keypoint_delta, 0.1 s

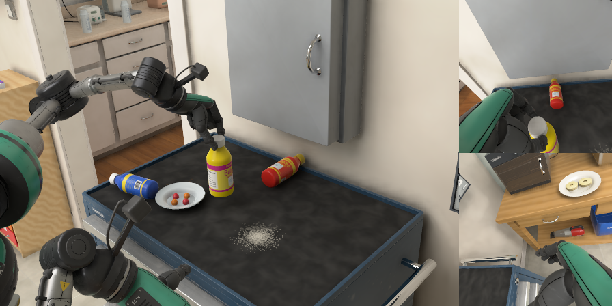R -70 532 565, 47 57 67, 55 41 -73, 96, tips 15 -12 123, 21 106 124, 4 106 125, -13 107 122, -28 104 102. L -60 489 1015, 35 93 -13, -37 0 -93, 16, tips 15 -25 124, 15 -67 125, 7 -45 62, -10 -43 56, -22 -42 51. Camera 663, -3 46 89, 100 7 0

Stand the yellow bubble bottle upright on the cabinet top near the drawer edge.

R500500500 L494504453503498506495499477t502480494i503521493m500500500r500500500l501501501
